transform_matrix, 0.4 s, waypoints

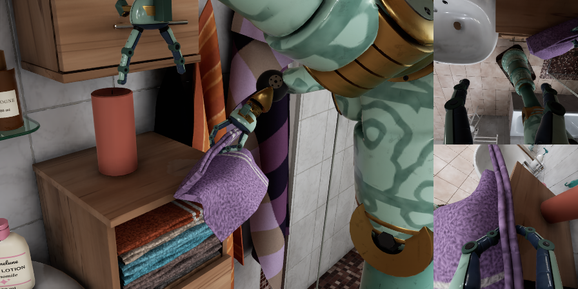R 387 -29 287, 15 74 -65, 80 30 53, 10, tips 0 -6 94, 0 16 96. L 308 185 482, 0 0 -100, 0 -100 0, 83, tips 0 50 96, 0 -49 97. Camera -135 513 592, 65 -66 -37, -71 -70 1
right matrix: -0.586 0.796 0.151 0.387 0.598 0.299 0.744 -0.029 0.547 0.526 -0.651 0.287; gripper: 0.010; thumb: 0.000 -0.006 0.094; index: 0.000 0.016 0.096
left matrix: 1.000 -0.001 -0.002 0.308 -0.001 -1.000 -0.003 0.185 -0.002 0.003 -1.000 0.482; gripper: 0.083; thumb: 0.000 0.050 0.096; index: 0.000 -0.049 0.097

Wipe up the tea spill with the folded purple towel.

right matrix: -0.674 0.713 0.194 0.397 0.545 0.302 0.782 -0.053 0.499 0.633 -0.592 0.357; gripper: 0.001; thumb: 0.000 0.016 0.078; index: 0.000 -0.024 0.067
left matrix: 1.000 -0.001 0.000 0.307 -0.001 -1.000 -0.002 0.183 0.000 0.002 -1.000 0.482
